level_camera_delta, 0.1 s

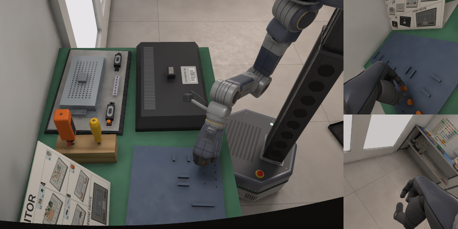R 281 857 1754, 0 100 0, -42 0 91, 4, tips 18 33 106, 18 61 108, 7 43 74, -10 40 66, -22 39 60. L 124 864 492, 0 100 0, 37 0 93, 2, tips 15 -33 125, 16 -57 126, 7 -43 69, -10 -41 61, -22 -40 55. Base. Camera 935, 3 79 61, 100 -4 0

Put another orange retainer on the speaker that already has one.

R500500500500500500500 L462481531500517500498t500494498i501507498m500500500r500500500l500500501 B500500500
